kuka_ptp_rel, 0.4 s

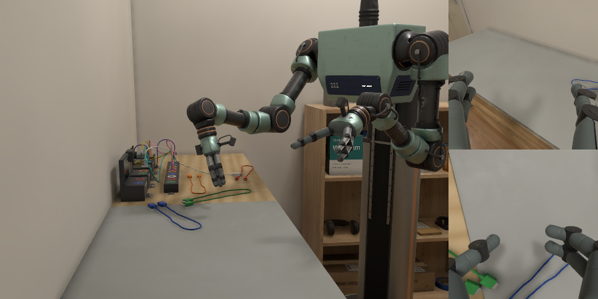R joints 39 -6 65 16 -105 -48, 597 -103 887, -5 35 -94, 56 79 26, 57, tips 0 -39 139, 12 35 137, -12 36 137. L joints -9 -1 137 0 -62 90, 532 237 1035, 91 0 -41, 0 -100 0, 126, tips 0 75 145, 12 -74 147, -12 -74 147. Torso joints 736. Base. Camera 1351 1014 1228, -56 -81 -17, -82 57 -1

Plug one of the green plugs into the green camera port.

R: PTP_REL {A1 2.69, A2 3.89, A3 0.17, A4 -5.86, A5 -1.48, A6 -24.32}
R: GRIP(35.3)
R: SET_thumb({thumb_x 0.0, thumb_y 7.8, thumb_z -4.3})
R: SET_index({index_x 0.0, index_y -7.9, index_z -0.5})
R: SET_middle({middle_x 0.0, middle_y -9.7, middle_z -1.7})
L: PTP_REL {A1 -0.04, A2 0.08, A3 0.06, A4 0.03, A5 -0.01, A6 0.08}
